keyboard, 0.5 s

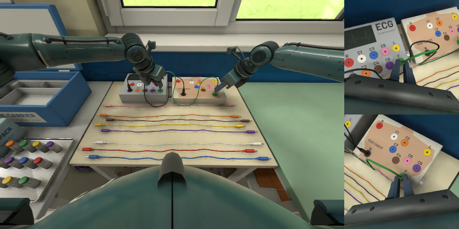R 210 348 465, -33 87 35, 71 -1 70, 10. L -59 329 467, 25 88 41, 86 0 -51, 11. Base. Head 0 49. Camera 431, 0 75 66, 100 0 0

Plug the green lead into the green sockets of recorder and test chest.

R> f12 x10 L> f12 x11
